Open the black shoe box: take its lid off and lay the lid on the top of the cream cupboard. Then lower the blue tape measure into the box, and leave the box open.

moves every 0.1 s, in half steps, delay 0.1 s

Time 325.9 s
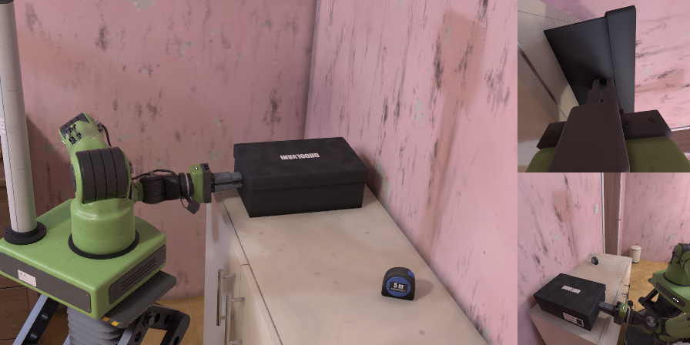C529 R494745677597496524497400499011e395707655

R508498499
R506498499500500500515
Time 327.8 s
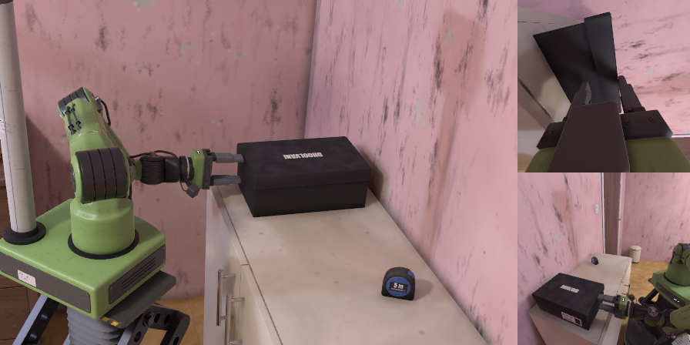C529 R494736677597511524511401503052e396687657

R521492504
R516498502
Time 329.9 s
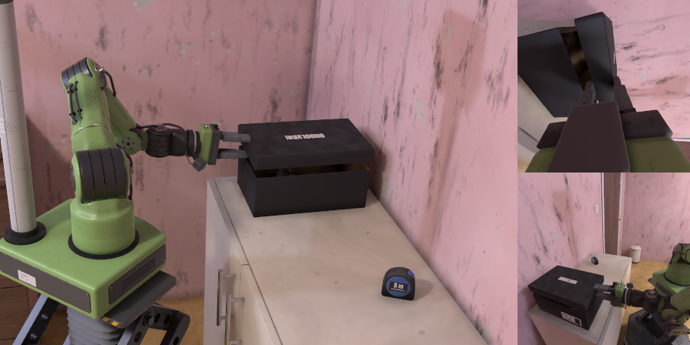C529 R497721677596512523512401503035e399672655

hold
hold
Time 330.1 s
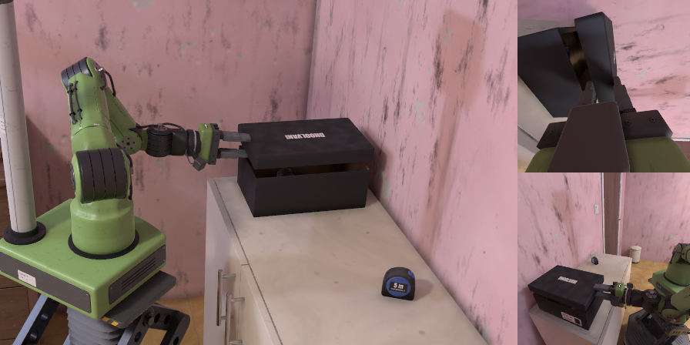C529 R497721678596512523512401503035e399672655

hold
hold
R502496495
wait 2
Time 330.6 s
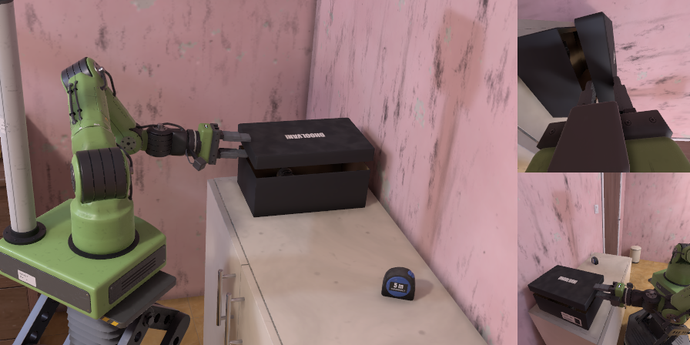C529 R497721677596512523512401503035e399672655

R499496498
hold
R503496492
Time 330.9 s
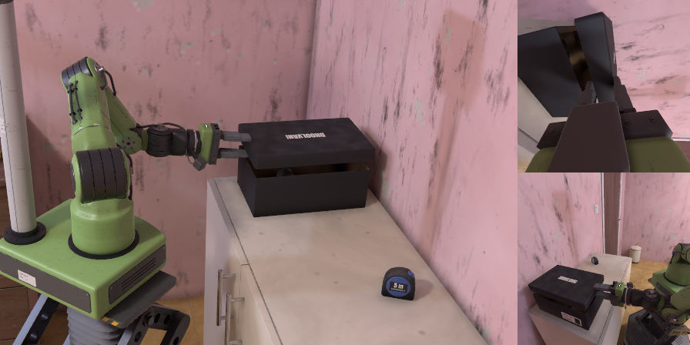C529 R498720677597512523512401503035e399671655

R508498479502504499500
R514498457502510499500
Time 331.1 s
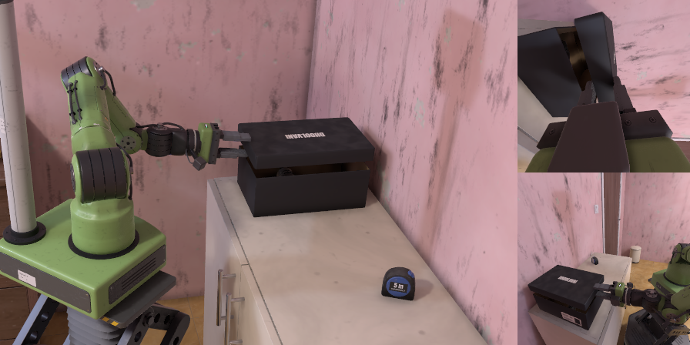C529 R497720677596512523512401503035e399671655

R523498431500516500500
R529496411500520500500
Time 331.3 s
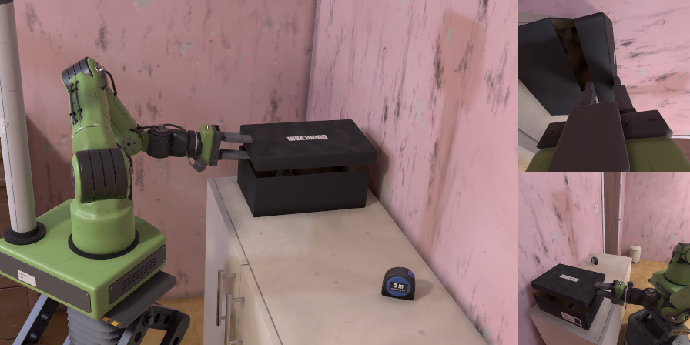C529 R499720674597512520512401502035e399671655

R534496398500524500500
R534498392499526498500
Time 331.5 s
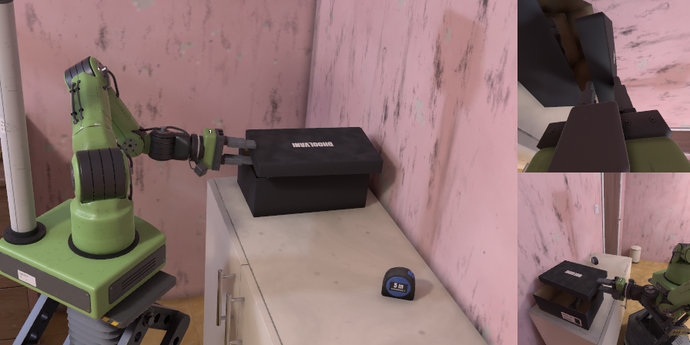C529 R502720665598512514512401502035e401671656

R534498392499526498500
R534502392500526500500
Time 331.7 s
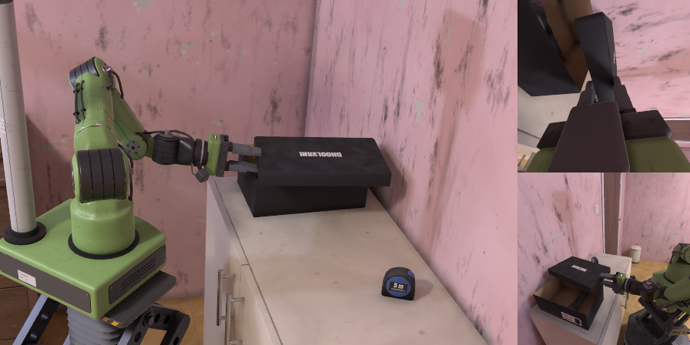C529 R505720654599512505512401501035e404672656

R535508394501526502500e535520511
R531524406501522502500e539534514
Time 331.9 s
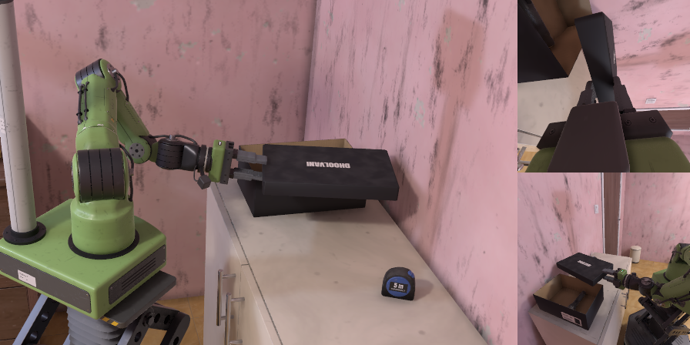C529 R509721644599512496512401500035e408673657

R522550430502516506500e540548513
R516572452501510508500e532562513
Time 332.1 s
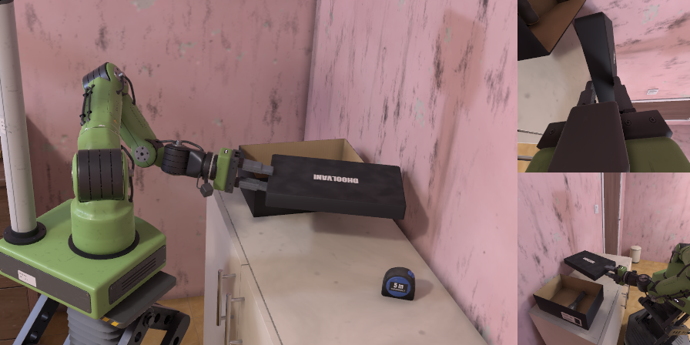C529 R512723634598513488513401498035e412677659

R509580470501506508500e522564510
R505576482501504508500e518558505
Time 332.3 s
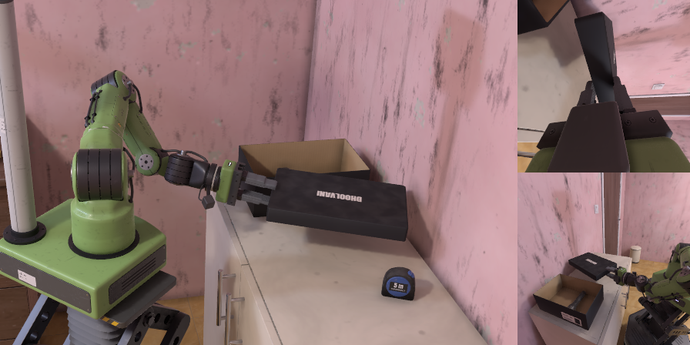C529 R514730629597516484516401497035e415683660

R502568490
R502558495502500504500
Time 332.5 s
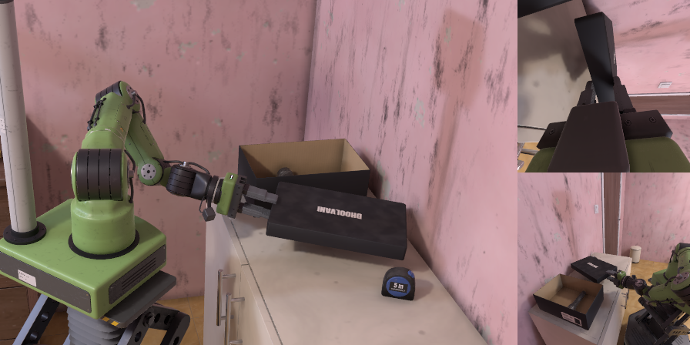C529 R515740627597519483519402497035e418692661

R501544497502500504500
R501530497500500504510
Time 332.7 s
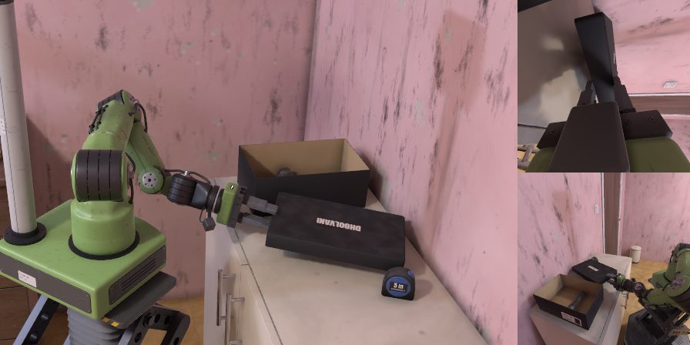C529 R515745627596520483519402496035e418695661

R501514497501500502507
R501502497500500500500
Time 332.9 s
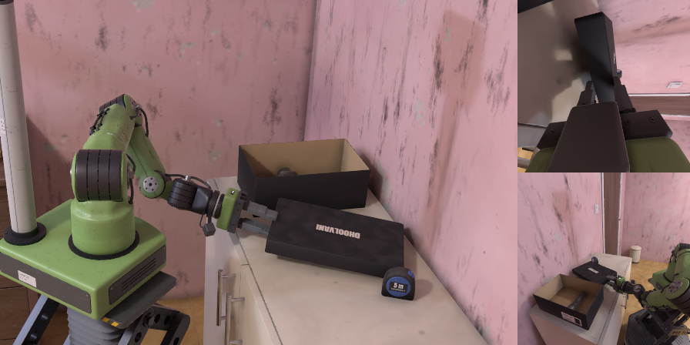C529 R515748627596521483521402496035e418697661

hold
hold
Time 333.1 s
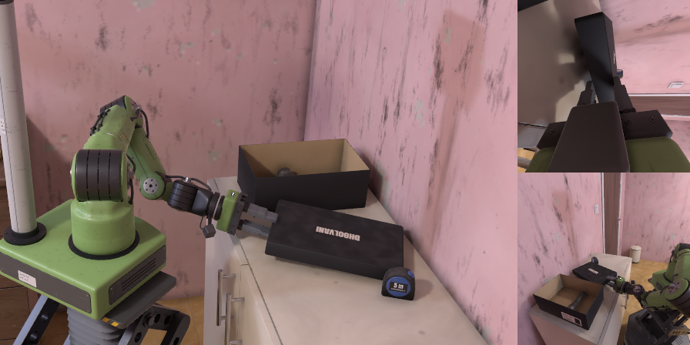C529 R515749626596522483521402496035e419697661

hold
R503498497501500502514
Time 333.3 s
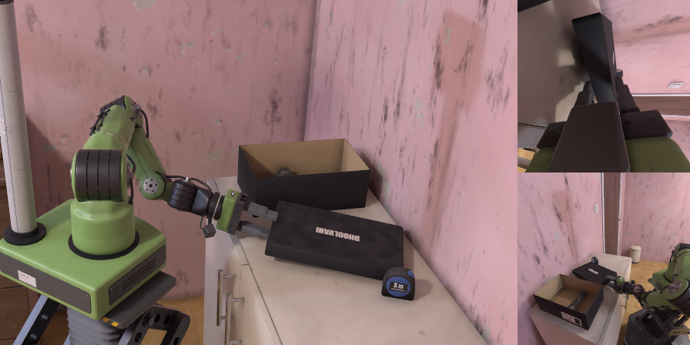C529 R515749626596522483521402496042e419697661

R507500497502500510500
R511502495502500514522
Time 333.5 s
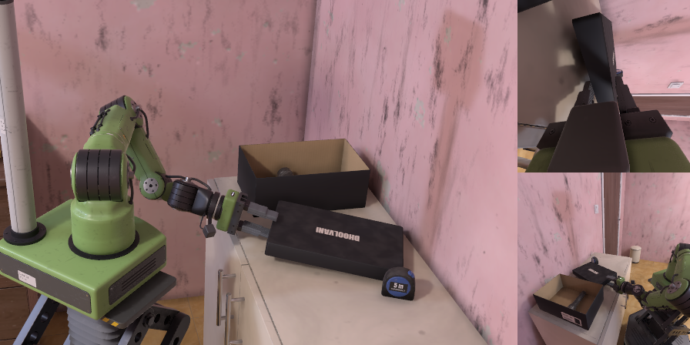C529 R515749626596523483522403496042e420695661

R511504495503500516500
R507506495505500515524
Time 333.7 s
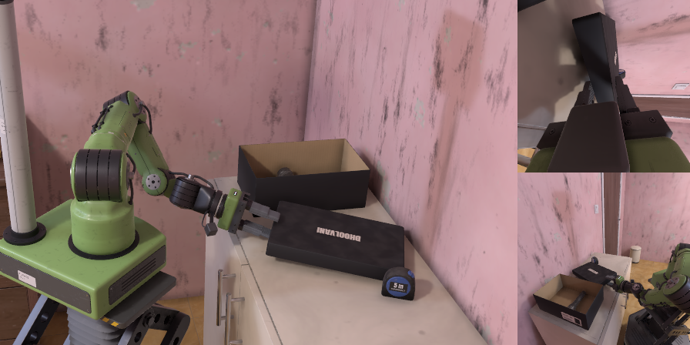C529 R516749626594528483528404495042e423691661

R504502498503500512500
R496498500501500508500
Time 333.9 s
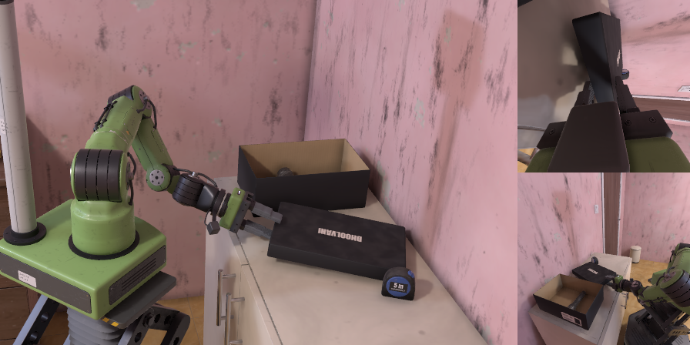C529 R517750626593532483532405494042e424689661

R487494501
R483492501
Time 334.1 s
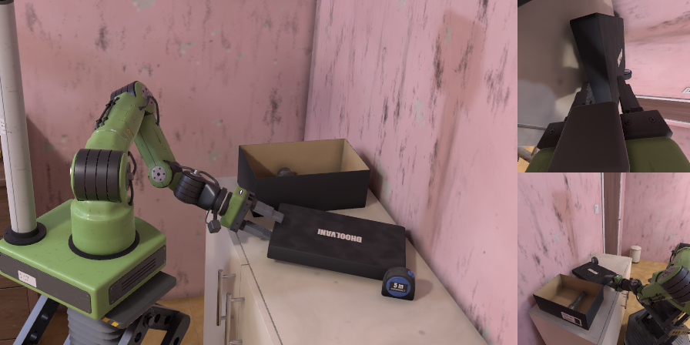C529 R517750626592535483535406494056e426686661

hold
hold
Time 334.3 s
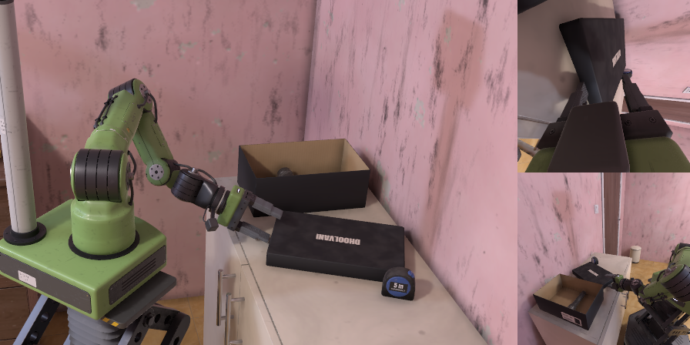C529 R515749627592536483535407494066e424685660

R501498497
hold
R499492498500500500482
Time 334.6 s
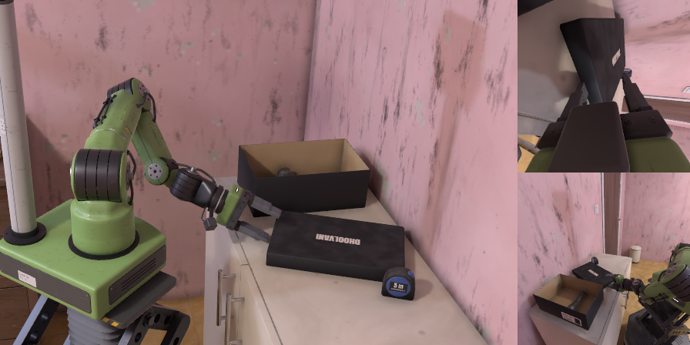C529 R514749627592536483535407494066e424685660

R496480500499498503500
R495462498493494505500
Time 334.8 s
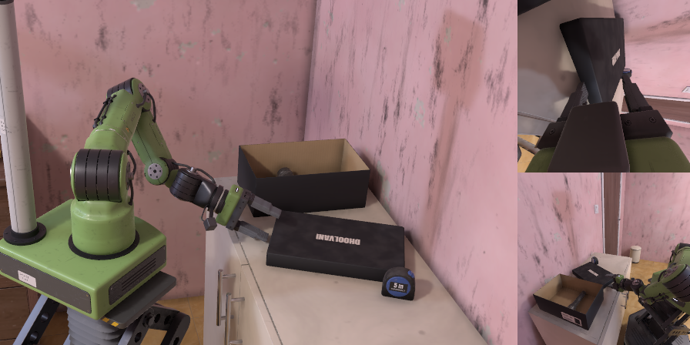C529 R514749627592536483535407494066e424685660

R501446491484488509500
R515446480477484512500
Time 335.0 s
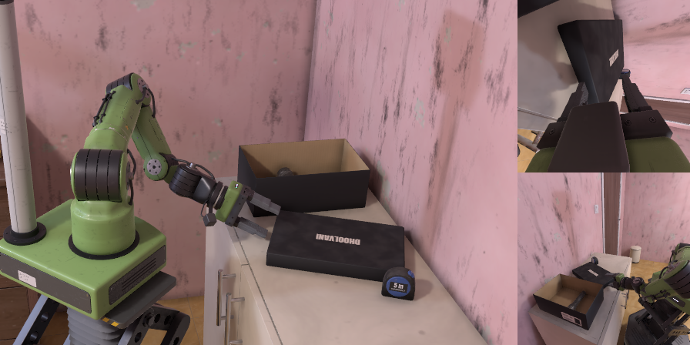C529 R514745627592537484537407496058e423680660

R534464468473480514500
R551482461471478515500
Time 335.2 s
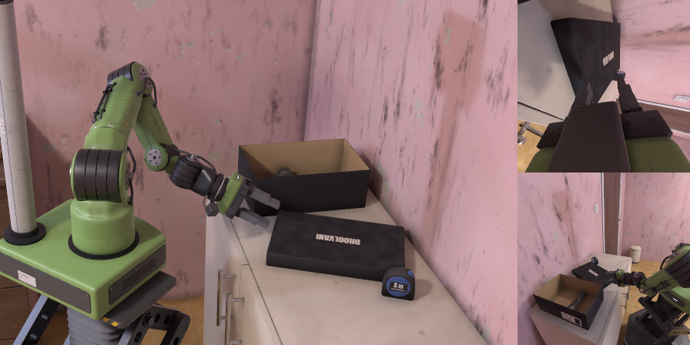C529 R514740625591539486540409506048e426672658

R556496458472476516500
R557498456470476517500
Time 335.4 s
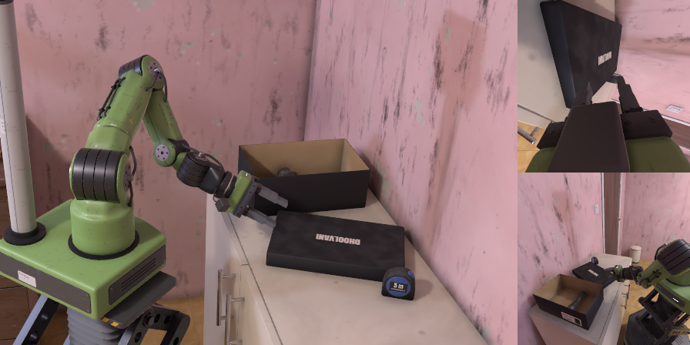C529 R519738622590543489544412518048e435668656

R556498454470476517500
R557498456470478517500
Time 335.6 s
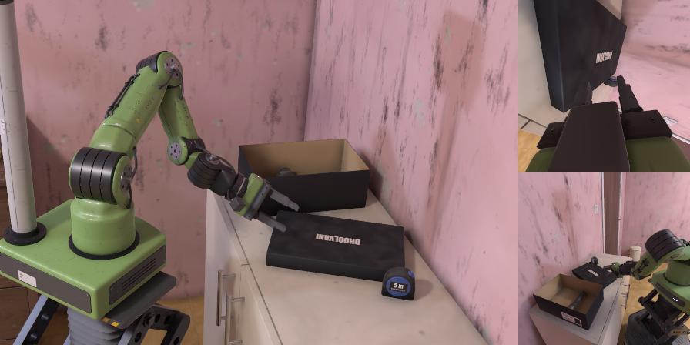C529 R527738616587548492548419534048e451659647

R557498456470476517500
R557498456470476517500
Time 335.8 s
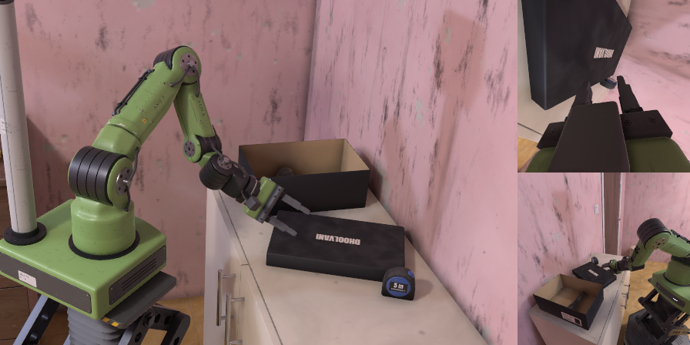C529 R531738613586551493549424543048e456656642

R556496454470476517500
R555496457470476517500
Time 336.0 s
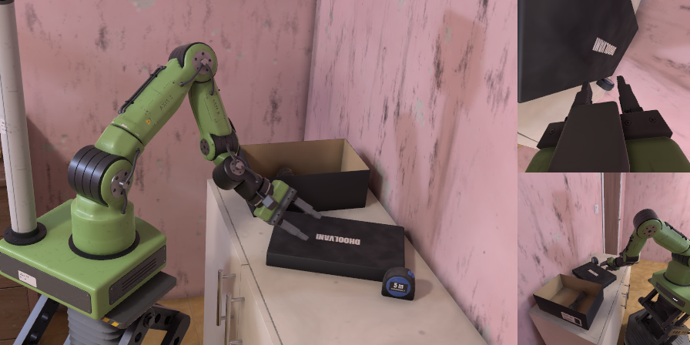C529 R537738609583556495549432554048e465649632

R555496457470474517500
R555498457469474518500
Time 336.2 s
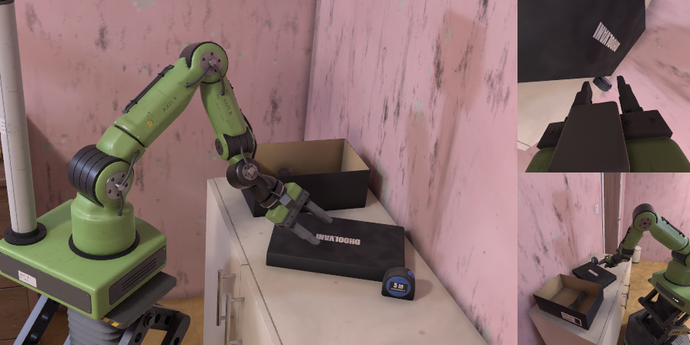C529 R543738604580560495548441565048e471645623

R555498455469476518500
R555498455470476517500
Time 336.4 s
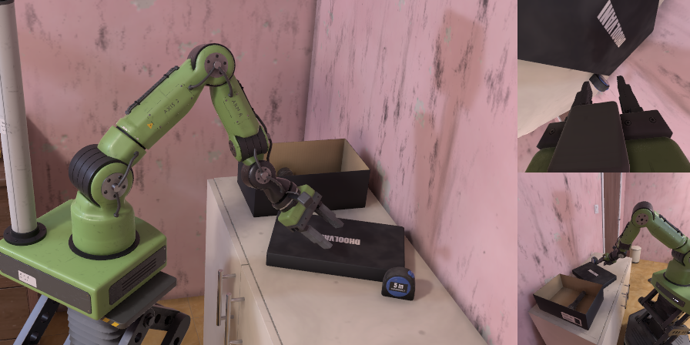C529 R549738600577564496545451575048e475644615

R554498453470476517500
R554496453470476517500
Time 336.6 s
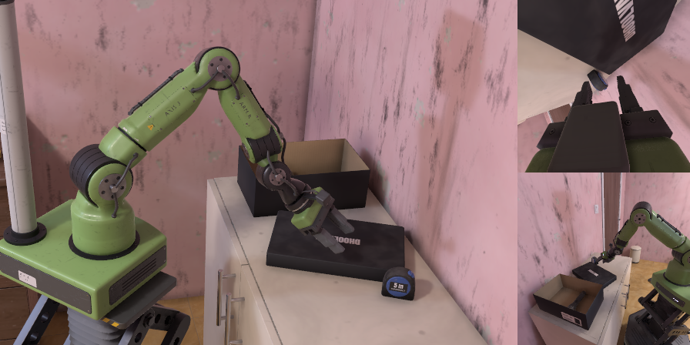C529 R555738596573568494541462583048e478644611

R555496455470476515500
R551496456471478515500
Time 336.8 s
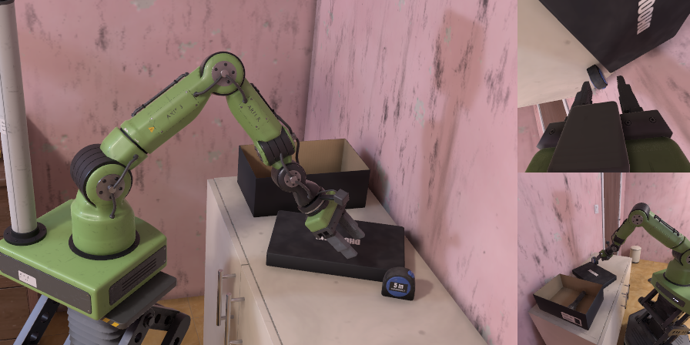C529 R561738591569572493536474590048e481646608

R544498461475480513500
R539496468481484511500
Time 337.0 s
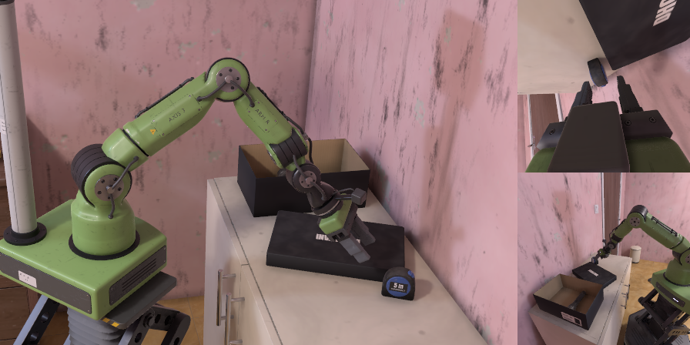C529 R566738586566574491530485594048e483648605

R531496471484486509500
R524496479488490507500
